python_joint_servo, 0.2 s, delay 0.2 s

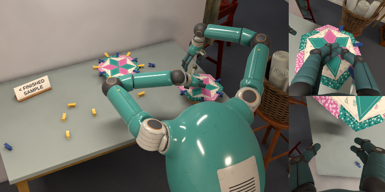R joints 140 78 -103 96 107 -79 -59, 572 -268 888, 10 1 -99, -20 98 -1, 83, tips 0 -52 146, 12 52 146, -12 44 147. L joints 117 36 -69 121 55 -53 146, 395 -207 912, 22 -78 -59, -93 -34 11, 0, tips 0 6 144, 12 -2 146, -12 -3 146. Torso joints 324. Base. Camera -811 783 2182, 65 -36 -67, -45 -89 5
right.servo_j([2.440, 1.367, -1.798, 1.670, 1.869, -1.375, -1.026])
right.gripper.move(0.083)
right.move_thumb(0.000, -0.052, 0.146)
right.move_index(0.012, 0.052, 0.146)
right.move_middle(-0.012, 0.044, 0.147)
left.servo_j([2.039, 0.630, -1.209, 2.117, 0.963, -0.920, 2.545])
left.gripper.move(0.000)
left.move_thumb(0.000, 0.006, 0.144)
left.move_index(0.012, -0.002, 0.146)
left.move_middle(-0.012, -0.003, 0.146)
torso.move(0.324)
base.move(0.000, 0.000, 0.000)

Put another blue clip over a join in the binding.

right.servo_j([2.442, 1.066, -1.776, 1.294, 1.978, -1.477, -1.219])
right.gripper.move(0.058)
right.move_thumb(0.000, -0.042, 0.146)
right.move_index(0.012, 0.033, 0.147)
right.move_middle(-0.012, 0.026, 0.147)
left.servo_j([2.009, 0.890, -1.167, 2.337, 1.306, -0.750, 2.193])
left.move_thumb(0.000, 0.005, 0.144)
left.move_middle(-0.012, -0.002, 0.146)
